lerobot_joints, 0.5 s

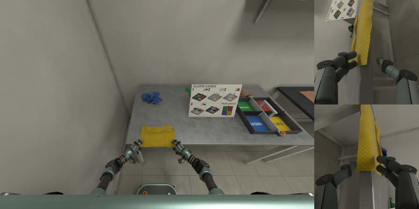R joints -8 5 56 118 -50 -123, 433 -127 790, 71 67 -24, 31 0 95, 42, tips 0 -30 146, 12 29 147, -12 29 147. L joints -8 5 55 117 -50 -123, 433 125 789, 70 -67 -24, -31 1 -95, 42, tips 0 30 146, 12 -29 147, -12 -29 147. Torso joints 851. Base. Head 0 49. Camera 132 0 1610, 66 0 -75, 0 -100 0
{"right_j1.pos": -8.3, "right_j2.pos": 5.0, "right_j3.pos": 55.8, "right_j4.pos": 117.6, "right_j5.pos": -49.8, "right_j6.pos": -122.5, "right_grip.pos": 33, "right_thumb_x.pos": 0.0, "right_thumb_y.pos": -30.2, "right_thumb_z.pos": 145.6, "right_index_x.pos": 11.5, "right_index_y.pos": 28.8, "right_index_z.pos": 146.7, "right_middle_x.pos": -11.5, "right_middle_y.pos": 28.6, "right_middle_z.pos": 146.9, "left_j1.pos": -8.0, "left_j2.pos": 4.9, "left_j3.pos": 55.3, "left_j4.pos": 117.3, "left_j5.pos": -50.0, "left_j6.pos": -122.8, "left_grip.pos": 33, "left_thumb_x.pos": 0.0, "left_thumb_y.pos": 30.2, "left_thumb_z.pos": 145.7, "left_index_x.pos": 11.5, "left_index_y.pos": -28.7, "left_index_z.pos": 147.1, "left_middle_x.pos": -11.5, "left_middle_y.pos": -28.7, "left_middle_z.pos": 146.8, "t1.pos": 851.3, "forward.pos": 0.0, "left.pos": 0.0, "turn_left.pos": 0.0, "pan.pos": 0.0, "tilt.pos": 48.6}

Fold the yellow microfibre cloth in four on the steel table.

{"right_j1.pos": -13.3, "right_j2.pos": 5.6, "right_j3.pos": 66.4, "right_j4.pos": 114.1, "right_j5.pos": -47.4, "right_j6.pos": -116.0, "right_grip.pos": 34, "right_thumb_x.pos": 0.0, "right_thumb_y.pos": -30.1, "right_thumb_z.pos": 145.6, "right_index_x.pos": 11.5, "right_index_y.pos": 28.7, "right_index_z.pos": 146.6, "right_middle_x.pos": -11.5, "right_middle_y.pos": 28.7, "right_middle_z.pos": 146.9, "left_j1.pos": -13.2, "left_j2.pos": 5.4, "left_j3.pos": 66.5, "left_j4.pos": 113.3, "left_j5.pos": -47.3, "left_j6.pos": -115.7, "left_grip.pos": 33, "left_thumb_x.pos": 0.0, "left_thumb_y.pos": 30.3, "left_thumb_z.pos": 145.6, "left_index_x.pos": 11.5, "left_index_y.pos": -28.8, "left_index_z.pos": 147.0, "left_middle_x.pos": -11.5, "left_middle_y.pos": -28.8, "left_middle_z.pos": 146.8, "t1.pos": 851.2, "forward.pos": 0.0, "left.pos": 0.1, "turn_left.pos": 0.0, "pan.pos": 0.0, "tilt.pos": 48.6}
